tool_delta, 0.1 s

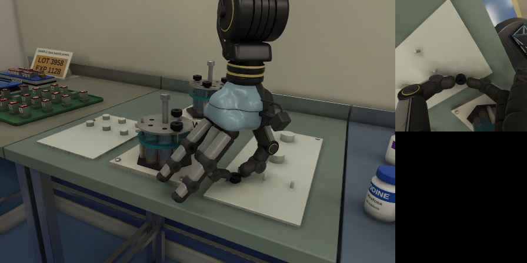R 79 277 476, 0 100 0, -90 0 -44, 21, tips 0 -24 158, 30 121 160, 0 21 160, -30 125 157. Camera 295, 2 37 93, 100 -4 0

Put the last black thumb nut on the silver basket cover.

R500500500500500500493t500502500i500504497m500495500r500501500
